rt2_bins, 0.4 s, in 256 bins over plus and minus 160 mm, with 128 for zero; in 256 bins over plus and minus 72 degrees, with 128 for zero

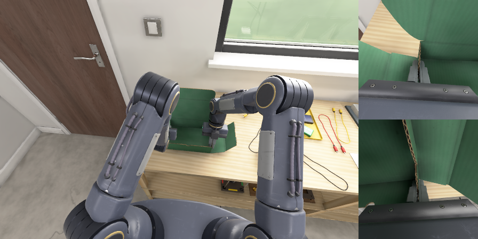R 457 -108 46, -32 1 -95, -4 -100 0, 2. L 545 119 42, 78 -3 -63, -4 -100 0, 2. Base. Head 6 52. Camera 48 7 766, 61 7 -79, 11 -99 0

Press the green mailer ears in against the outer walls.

0 128 128 128 128 128 128 171 128 128 128 128 128 128 255 128 128 128 128 128
